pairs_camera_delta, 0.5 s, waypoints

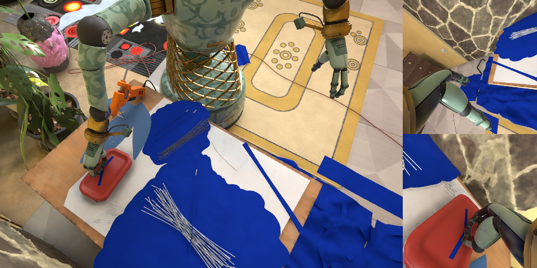R -310 110 828, 0 55 84, -46 75 -49, 0, tips 14 32 91, 17 43 91, 5 38 55. L 325 -140 708, 0 54 84, -31 -80 51, 81, tips 13 10 103, 18 -89 104, 3 -89 105. Camera 785, 0 -54 -84

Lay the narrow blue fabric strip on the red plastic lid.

R: position x=+0 y=+0 z=+0 grip=+12 thumb thumb_x=+0 thumb_y=-10 thumb_z=+0 index index_x=-2 index_y=+14 index_z=+0 middle middle_x=+0 middle_y=-1 middle_z=+7 | L: position x=+0 y=+0 z=+0
